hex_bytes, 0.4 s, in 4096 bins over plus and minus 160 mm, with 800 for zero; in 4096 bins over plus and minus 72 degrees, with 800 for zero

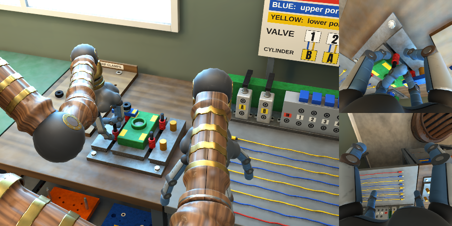R 71 730 658, 0 100 0, -34 0 94, 195, tips 0 -110 179, 109 0 179, 0 109 179, -109 0 179. L -215 876 1058, 21 98 -4, -95 21 24, 3, tips 0 43 179, 31 0 180, 0 21 132, -31 0 180. Base. Camera 952, -2 61 79, 100 3 0

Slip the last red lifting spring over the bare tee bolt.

7FF7FF8018008008000008008008008008008008008008008008008006B28945D97F47E7762D1380078B7E17808007CA80076B8A487E8007CB800800800
